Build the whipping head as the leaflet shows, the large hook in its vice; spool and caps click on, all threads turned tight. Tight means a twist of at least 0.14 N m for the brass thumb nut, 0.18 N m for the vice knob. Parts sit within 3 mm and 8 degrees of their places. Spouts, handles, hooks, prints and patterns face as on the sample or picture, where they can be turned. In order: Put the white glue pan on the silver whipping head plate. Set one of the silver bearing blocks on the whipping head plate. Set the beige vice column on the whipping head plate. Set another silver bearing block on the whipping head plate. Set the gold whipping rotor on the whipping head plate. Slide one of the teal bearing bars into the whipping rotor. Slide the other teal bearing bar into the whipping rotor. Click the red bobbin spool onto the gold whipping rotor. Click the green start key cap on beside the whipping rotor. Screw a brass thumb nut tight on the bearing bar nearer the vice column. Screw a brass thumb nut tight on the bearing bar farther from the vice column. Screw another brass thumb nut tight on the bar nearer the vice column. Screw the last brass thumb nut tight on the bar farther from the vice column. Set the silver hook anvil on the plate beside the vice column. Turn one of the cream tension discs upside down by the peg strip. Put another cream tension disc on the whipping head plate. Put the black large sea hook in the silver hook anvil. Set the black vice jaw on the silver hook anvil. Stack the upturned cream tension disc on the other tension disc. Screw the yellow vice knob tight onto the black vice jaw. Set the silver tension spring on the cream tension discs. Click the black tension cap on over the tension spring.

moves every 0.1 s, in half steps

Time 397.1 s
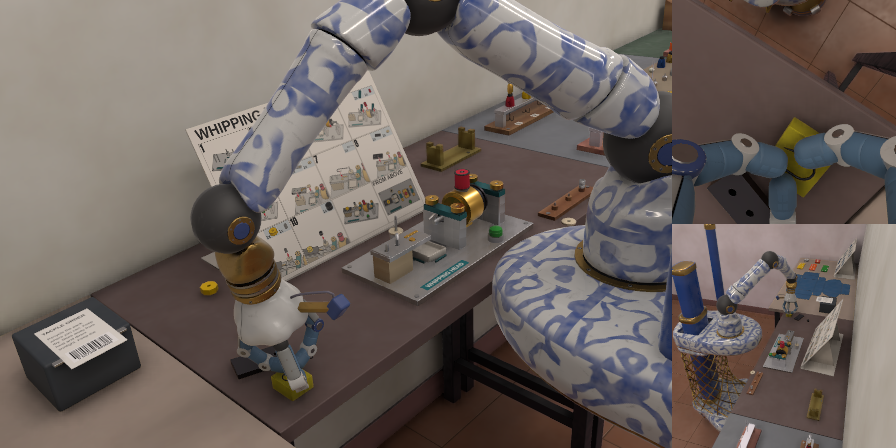C527 R474641425518597518431525432011t500493631i515507632m485508632e519531447

hold
hold
hold
hold
hold
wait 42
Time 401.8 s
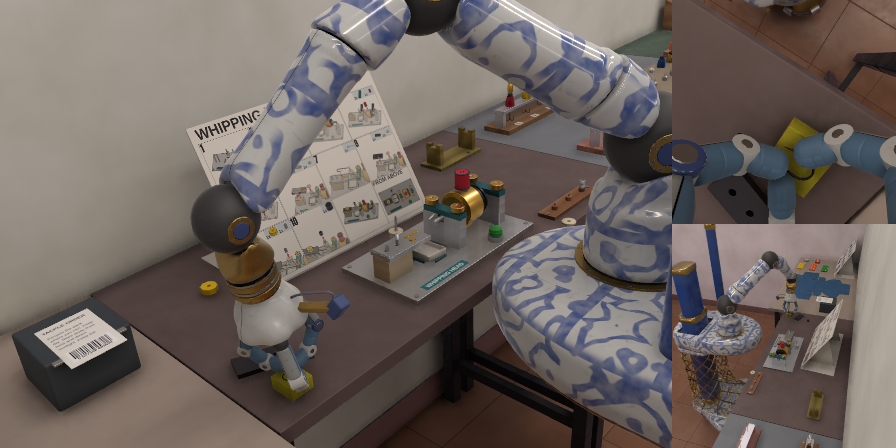C527 R474641425518597518431525432010t500494631i515507632m485507632e519531447

R501488502
R507474506
R521468520
R537470539
R554474559
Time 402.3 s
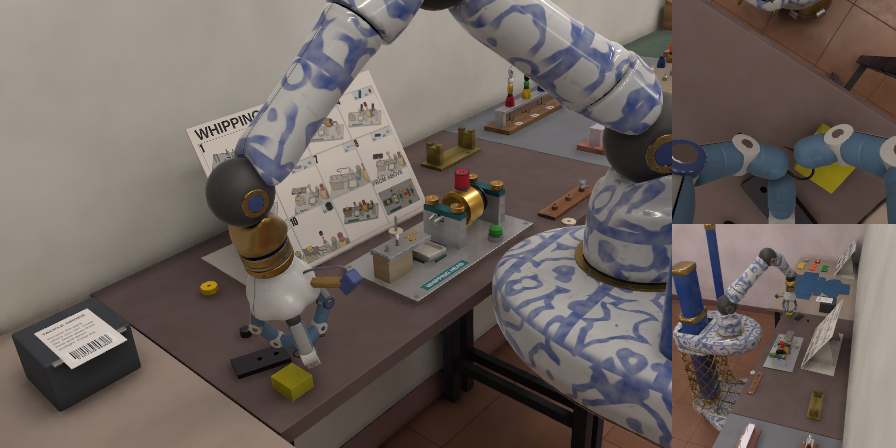C527 R479635431517597517431525432010t500494631i515507632m485507632e524525449

R568476571
R574480579
R577482582
R580484585
R580482585
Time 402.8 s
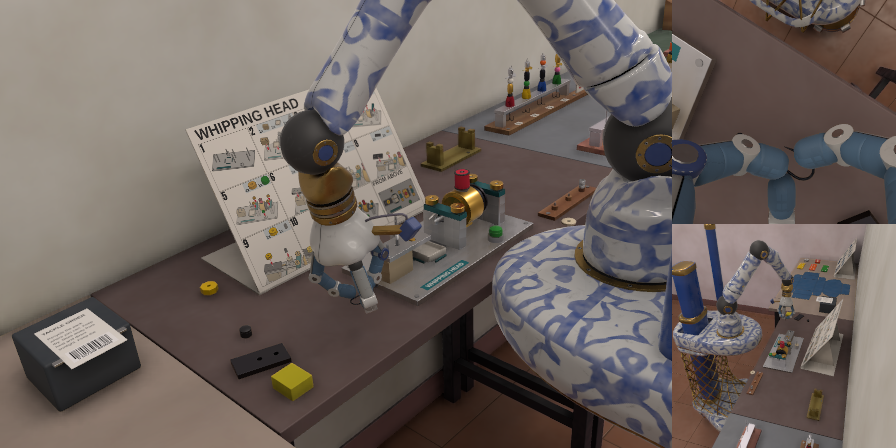C527 R498630452517597517431524432010t500494631i515507632m485507632e540511458

R580482587
R578484584
R576484585
R568484590
R557484595
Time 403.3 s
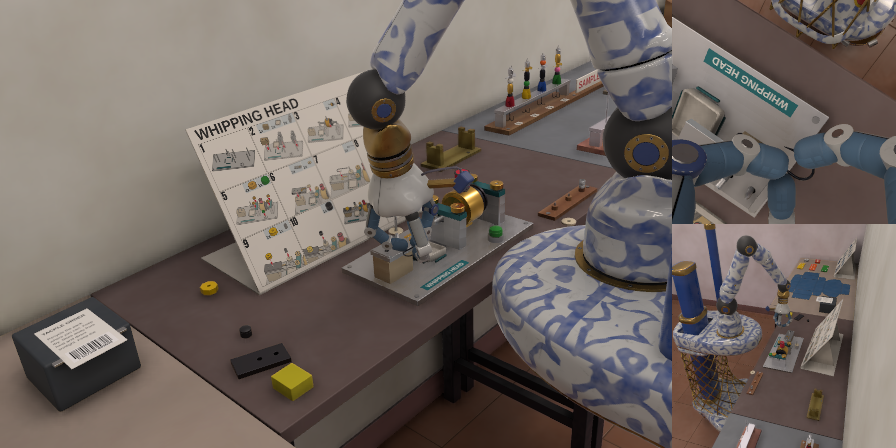C527 R517626475517597517431524432010t500494631i515507632m485507632e557503462

R540486594
R516490585
R494496573
R487504553502500499500
R490510535
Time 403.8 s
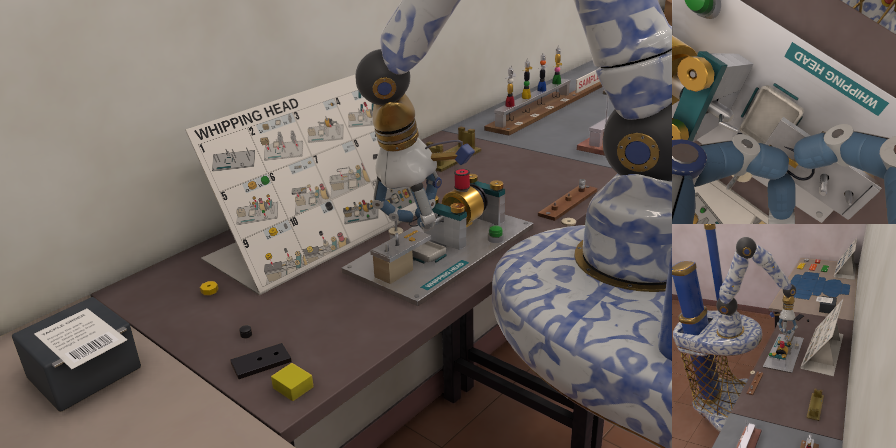C527 R519625493518597517431525432010t500494631i515507632m485507632e560503467

R496506515
R498502506
hold
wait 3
R501502498
R501506498500498500500
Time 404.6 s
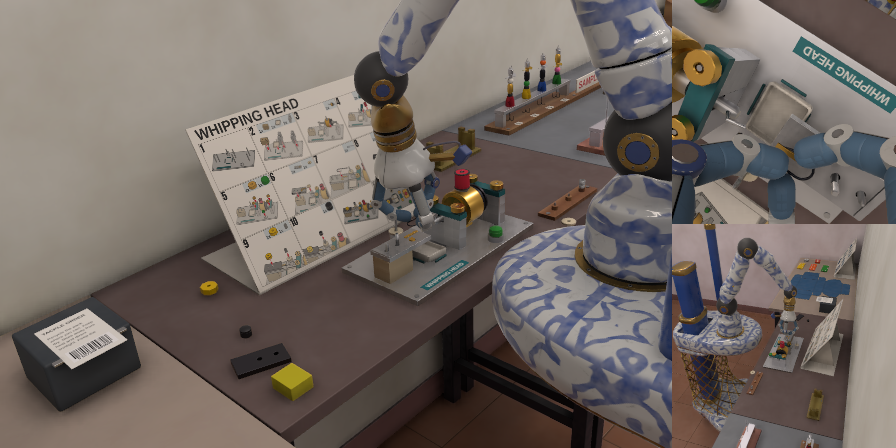C527 R519626494518597518431525432010t500494631i515507632m485507632e559503468

R498510499501498498500
R498512499
R499512498
R501510498500498500500
R500510500
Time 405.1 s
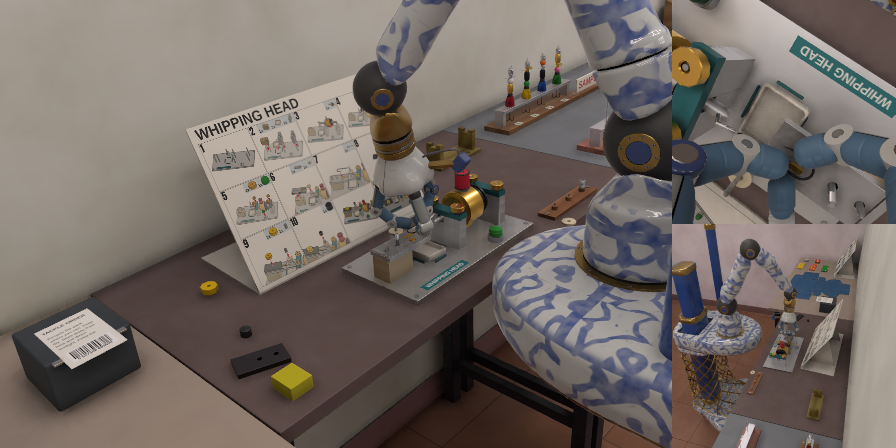C527 R519629494518597518432526431010t500494631i515507632m485507632e557504469

R500510500502498499500
R500512500
R501512498
R500508500500498500500
hold
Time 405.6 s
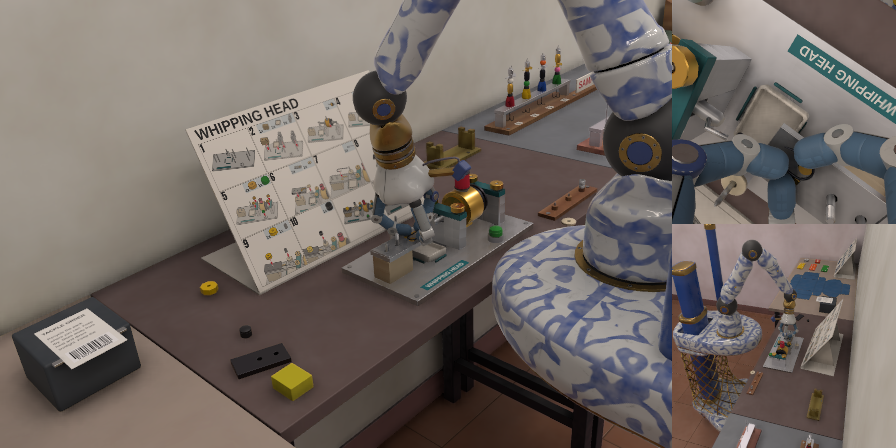C527 R519632494519596519433527431010t500494631i515507632m485507632e554506470

R500500500
hold
hold
hold
Rt500498501m503500499
R502500501t500493501i499501499m501502499
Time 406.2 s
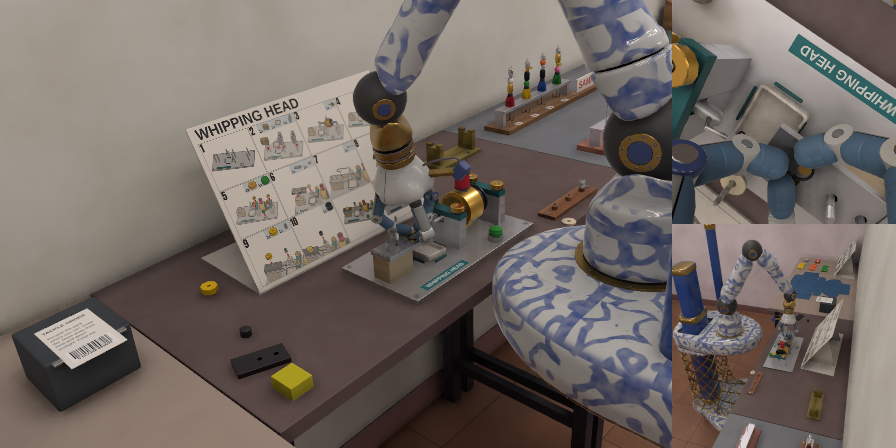C527 R519632494519596519433527430010t500494631i515507632m485507632e554506470

Rt500488502i501502500m499503500
Rt500489501m498503500
Ri501502501m498502501
Rt500498500m498502501
hold
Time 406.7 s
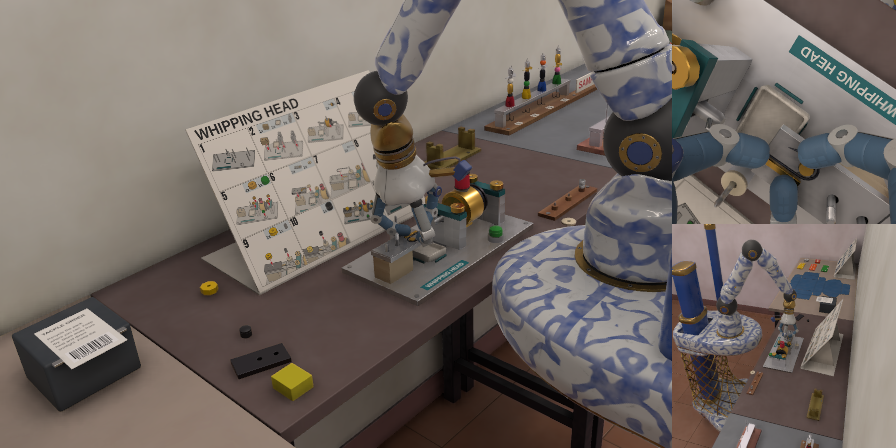C527 R519632494519596519433527430021t500481632i516510633m484509632e555506470

hold
hold
Rt500498500i502500499m497503501
R499498502t500494500i506503499m493505501
R499496502i505503500m492506502
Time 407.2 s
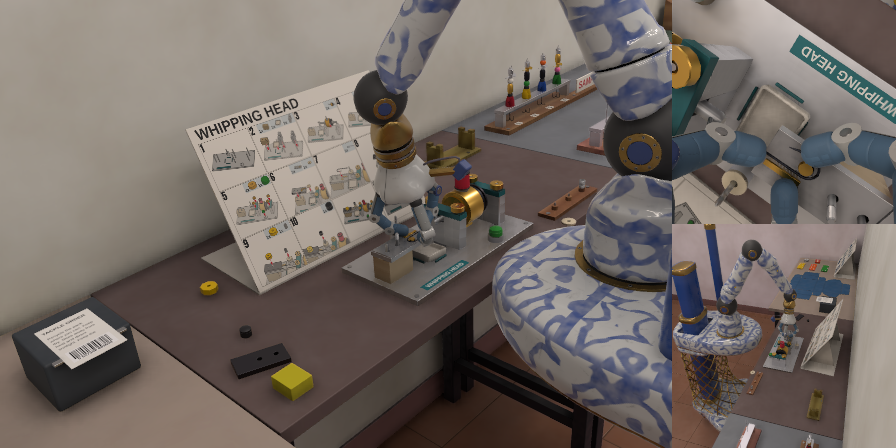C527 R519631494519596519433527430029t500477633i519511632m480512632e555505470

R502490501m493505501
R502486501m495503501
R500488500m500499500
Rm503498499
R500500500
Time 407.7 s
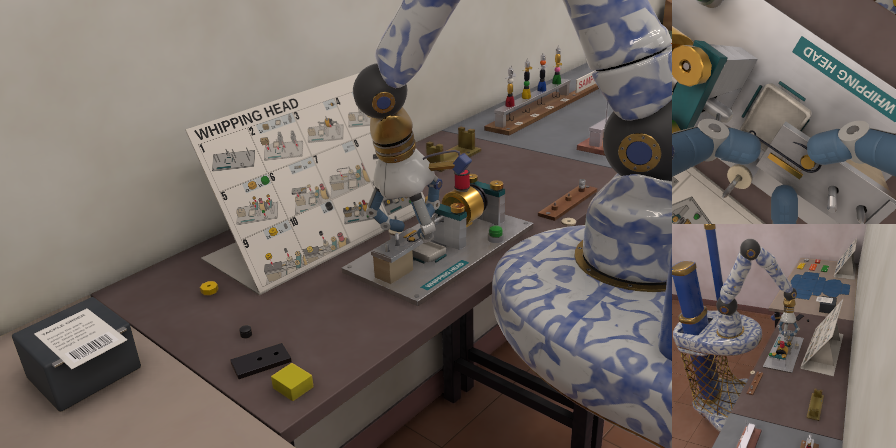C527 R519629494519596519433527430035t500475632i521513633m477514633e556505469

Rm502498499
Rm501499500
hold
R499494498500504500500t500495500i505502500m496502500
R493482494501512502500t500491503i509505504m491505504
R483476485505524505500t500488508i512507509m488507509
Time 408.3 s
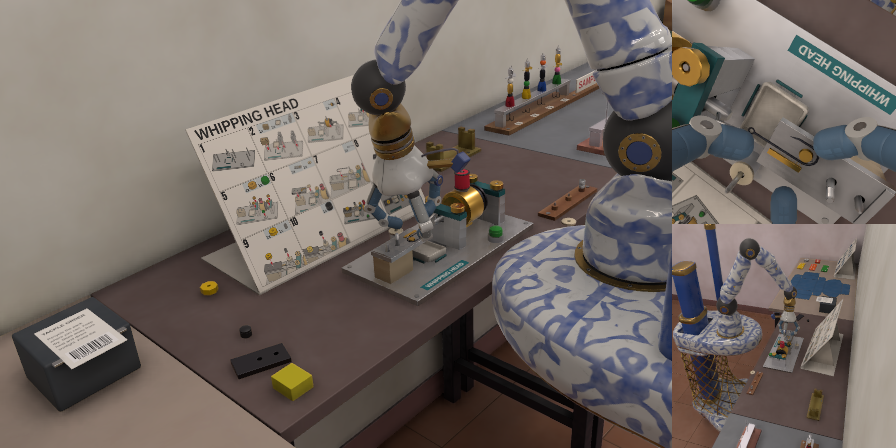C527 R518628494519596519431527433042t500471633i525514634m475515633e557504469

R467480468509542507500t500490508
R451490453510558509500
R442498447510566509500t500496503
R441502444512568510500t500499501
R441506442512568510500
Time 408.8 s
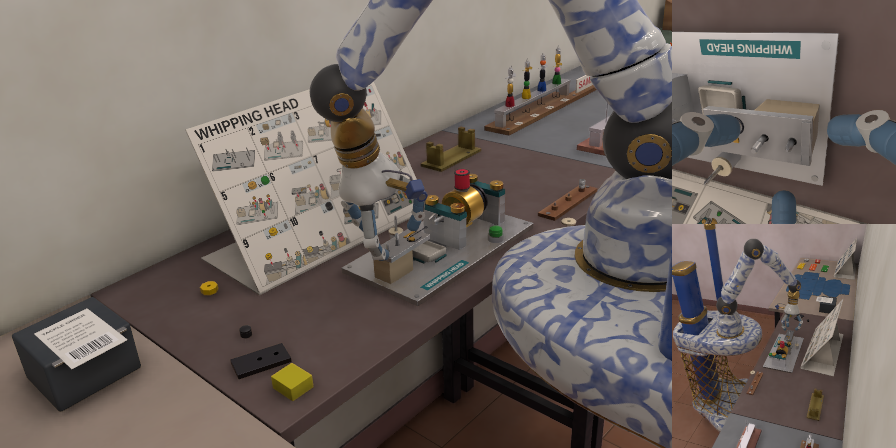C527 R505626481522596518405525483064t500460642i534520642m465520642e550506465

R441506442513568512500t500501499
R443506445513570512500
R443506445514568510500
R441508444514568510500
R441508444514568510500
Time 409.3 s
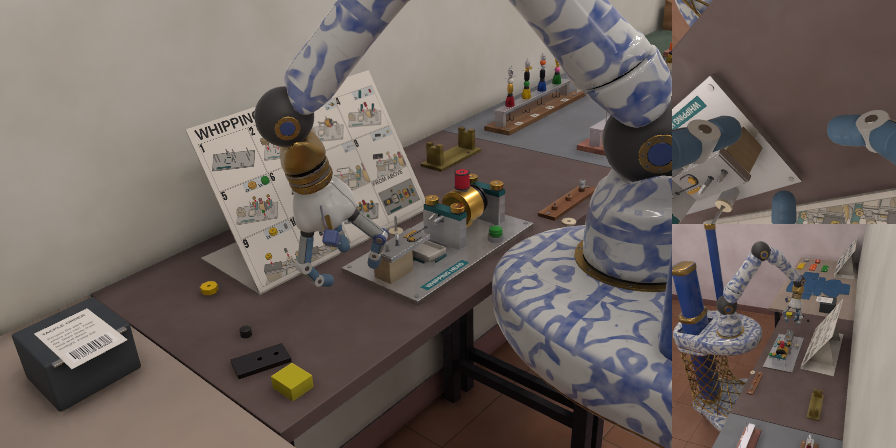C527 R491627467524596517409516539063t500461641i534520642m465520642e538513458

R443506445514568510500
R443506445516568509500
R443508445516568509500
R441510444516568509500
R441510444516568509500
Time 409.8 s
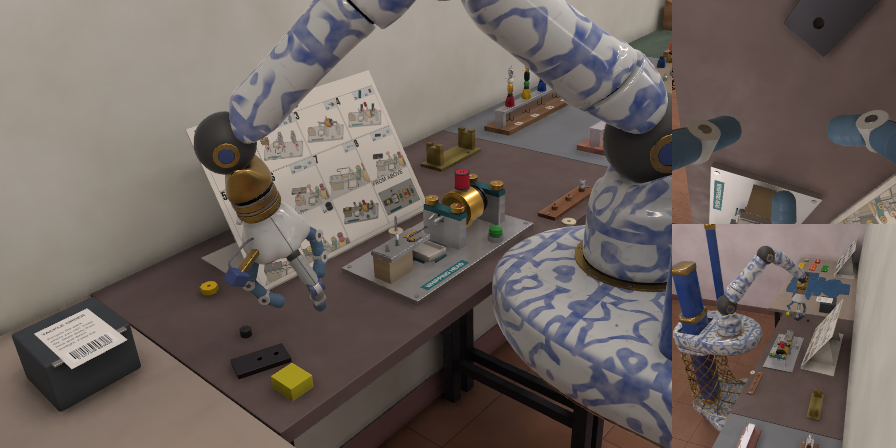C527 R475629451527595515454500589063t500461641i534520642m465520642e526522448

R443514445516568509500
R446520448516566509500
R452526456516560509500
R467528468513548506500
R482524483509532505500
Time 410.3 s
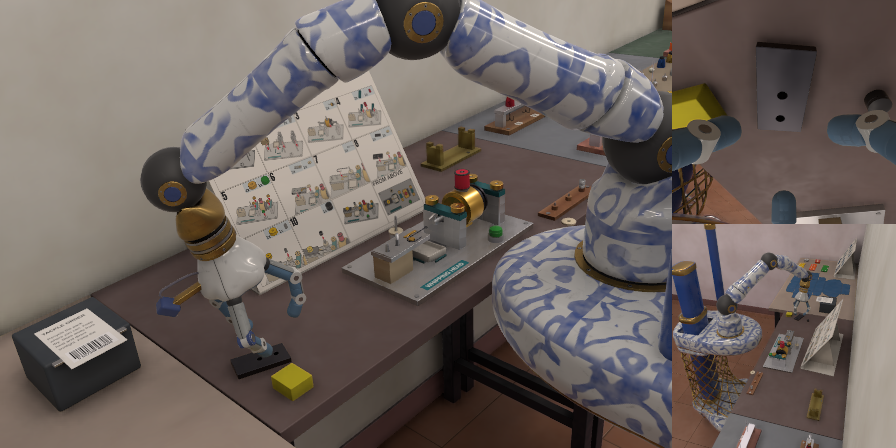C527 R463635440529595513504485599063t500461641i534520642m465520642e516535439

R493514494503516503500
R498504499
hold
hold
R501512498
R501524496
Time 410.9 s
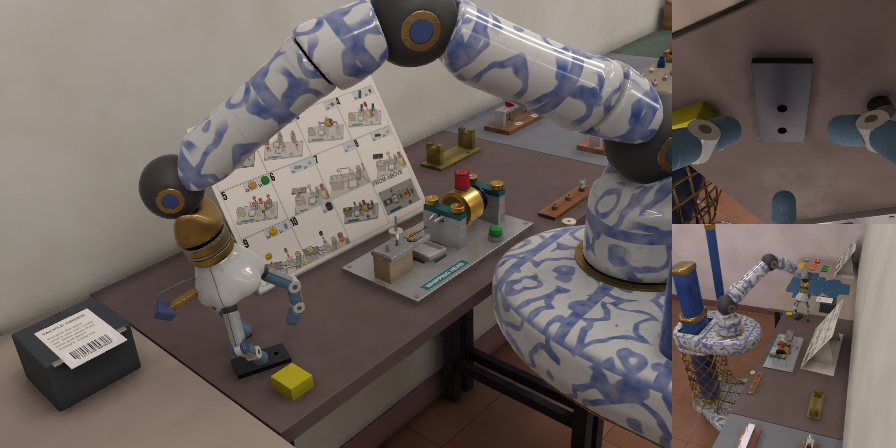C527 R463637439529595513508484598063t500461641i534520642m465520642e515538438

R501530496500502500500
R501524498t500502498i498499497m502499497
R500516500t500503499i496498499m504498499
R500510500t500501499i499499498m502499498
R500506500t500502498m501500500
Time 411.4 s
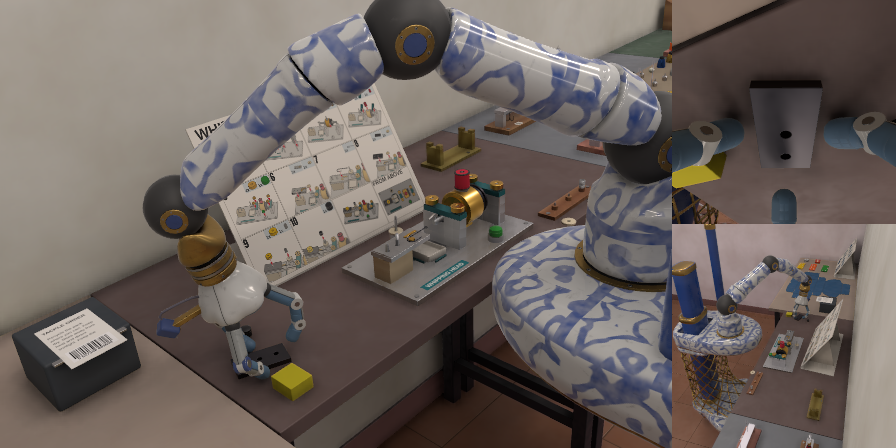C527 R463643439529595513509484598058t500463640i532519640m468518640e514540438

R500506500t500502500i496498499m504498499
R499508502t500506499i491495497m509495497
R499508502t500509498i486492495m513492494
R501510502t500508497i489493494m511493494
R502510501t500505497
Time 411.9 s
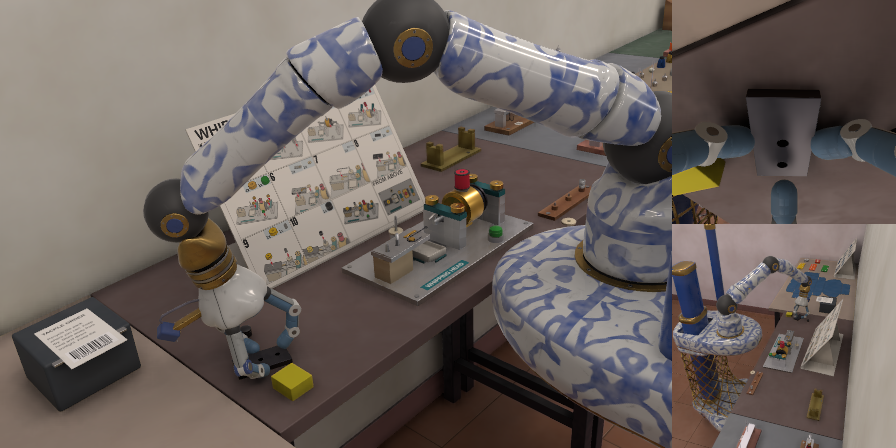C527 R462644438529595512509485598037t500471637i523515636m480512635e513541438

R502510501t500508494i490492490m508496492
R501512502t500510492
R499512502i492490492
R499510502t500510496i494488494m501499499
Rt500509497i496487494
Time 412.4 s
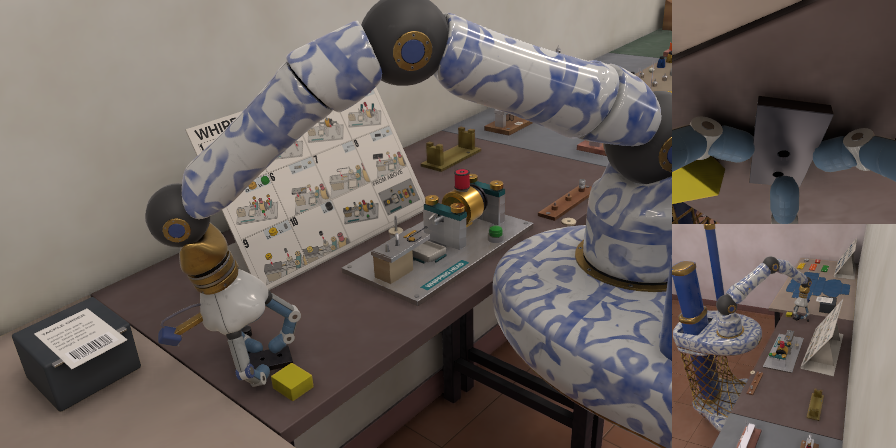C527 R463646438529595512509485598030t500471632i519518632m487508627e513542438

hold
hold
R501502504i495486494
R501496504
R501486502
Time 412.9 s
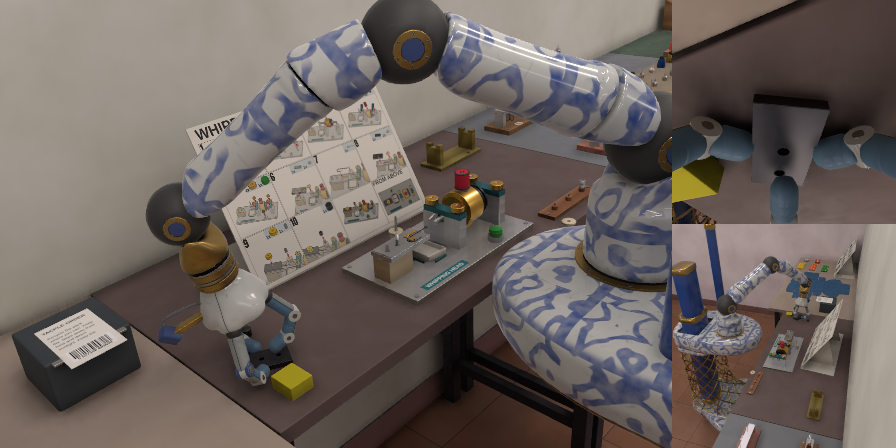C527 R463645439529595512509485598031t500471633i521517632m487507627e513542438

R500478500i495487494
R500470500
R500472500
R502482501
R500492500
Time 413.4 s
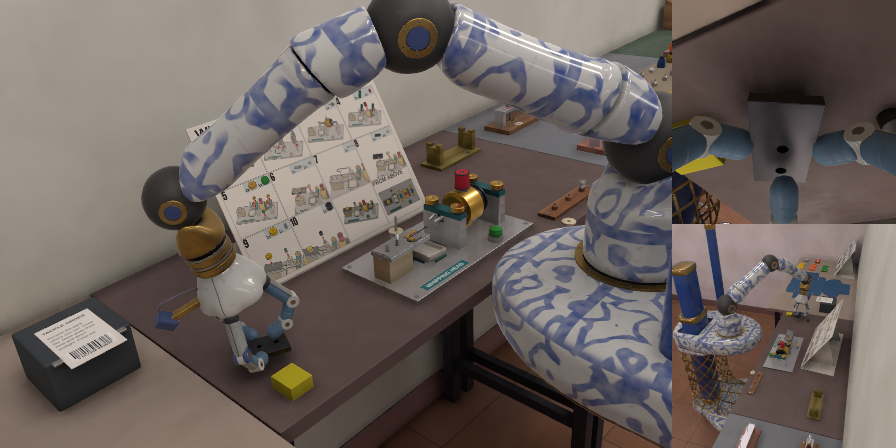C527 R463640439529595512509484598032t500470634i522515632m487507627e515539438

hold
hold
R502486501494484500500
R503472503487466501500t500511494i494487494
R508462508481450503500
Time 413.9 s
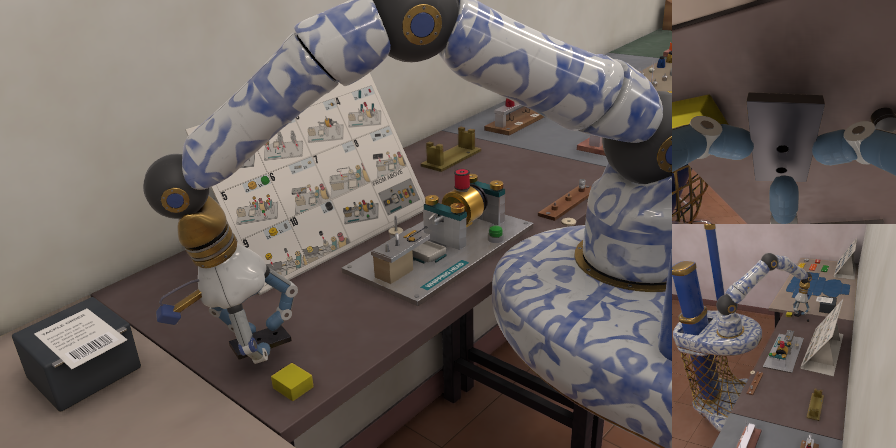C527 R463636439527596511494490599032t500470634i523515633m487507627e516536439

R515460514479440502500
R521460522476434504500
R525464528478432504500
R531470531480432505500
R533476532480432505500
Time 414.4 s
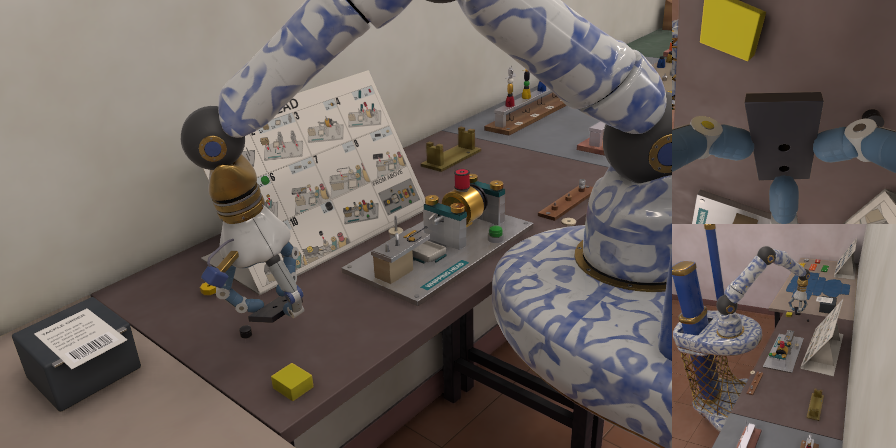C527 R469628445518598505438507578032t500471634i524515633m487507627e525523449

R534482534482432505500
R535486537484432506500
R536490535483432508500
R536492535485432508500
R535494537487432509500
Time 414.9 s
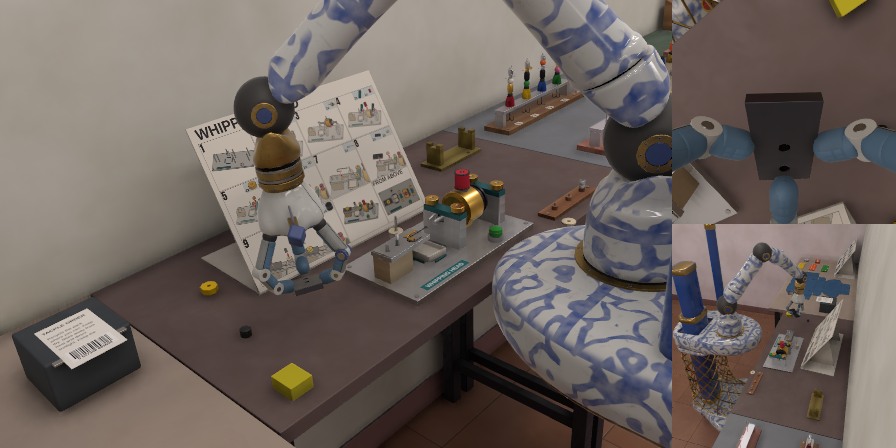C527 R478625454509600499404509527032t500471634i524515633m487507627e536514460

R535494537489430509500e543478545
R535494537489430511500e544480543
R537496537489430511500e543482539
R536496535490432512500e545484533
R535496537492432512500e545486533
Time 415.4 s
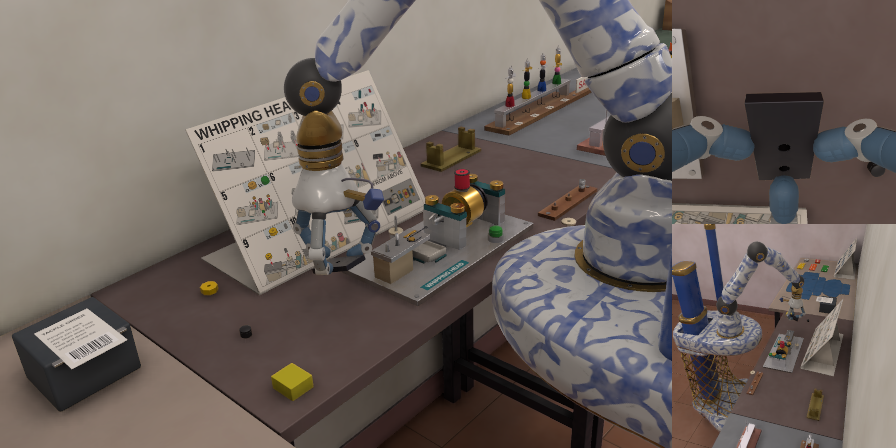C527 R487624464500600493406498466032t500471634i524515633m487507627e548509470

R537496537494432513500
R537496537496430515500
R535496537498430516500
R535496537498430516500
R538496535499430518500
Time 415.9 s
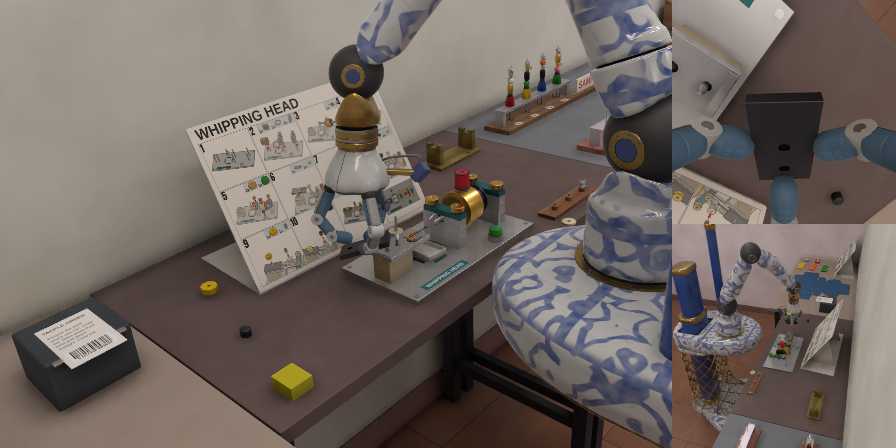C527 R496623473492599487446484418032t500471634i524515633m487507627e560506477

R538496535499432518500
R536498535501432519500
R535500537503432519500
R537500537504432522500
R536500535504436522500e559514548
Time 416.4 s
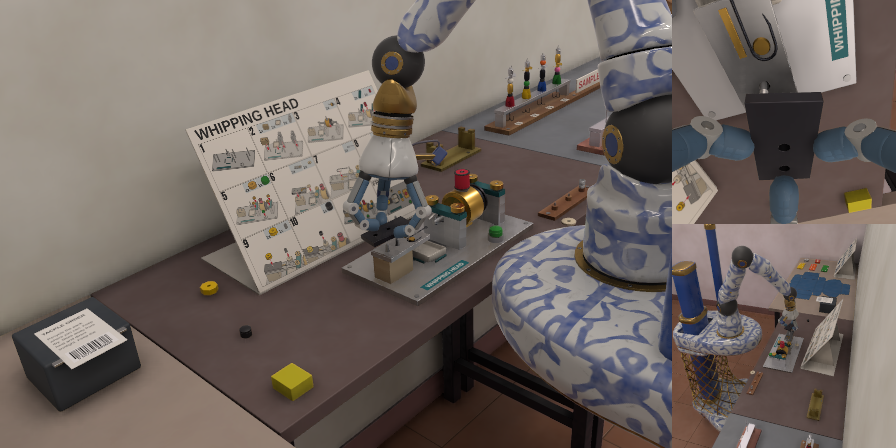C527 R505623482482597481506482402032t500471634i524515633m487507627e573506486

R527504528503446518500e551518547
R521506522504458514500e535516537
R511504511502476509500e520508518
Re507504506
R500500500500500500500
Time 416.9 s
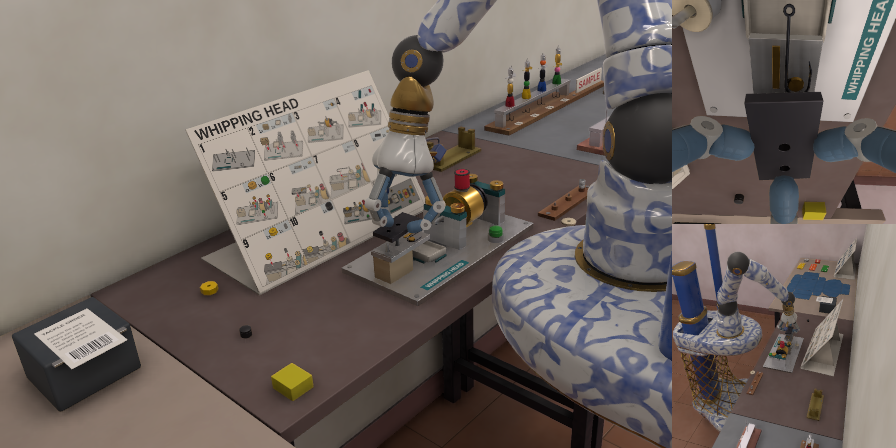C527 R508624486479595477532485406032t500471634i524515633m487507627e582509494

hold
hold
R498502499500502500500
R496504499498504499500
R496508499496504499500
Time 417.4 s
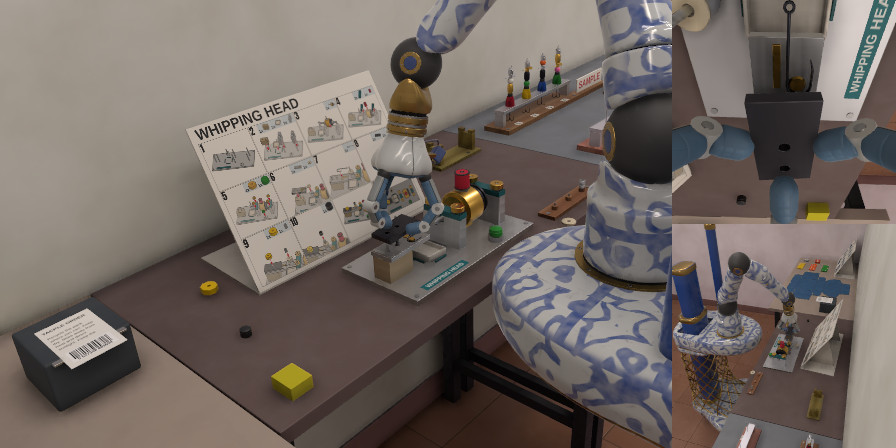C527 R508625486479595477530484406032t500471634i524515633m487507627e581509494

R498508499496504499500
R500508500496504499500
R500508500496504499500
R499510502498504499500
R499510502498504499500
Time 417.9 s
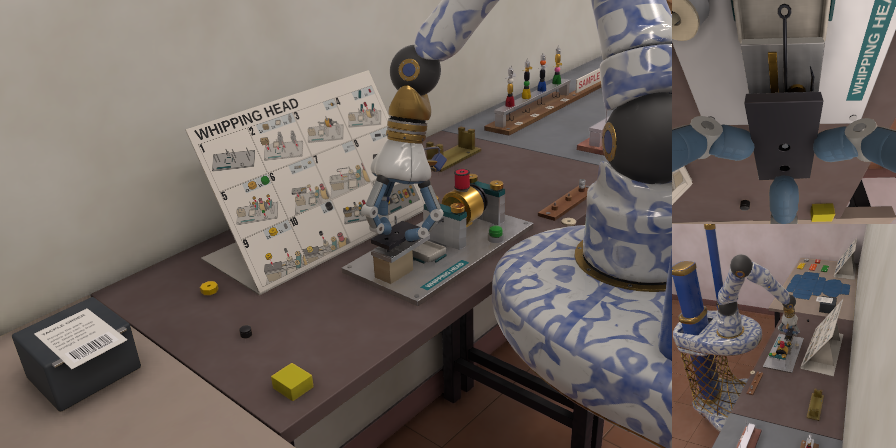C527 R508628486479594475527481406032t500471634i524515633m487507627e580511497

R500508500
R500508500498502499500
R500508500
R500508500
hold
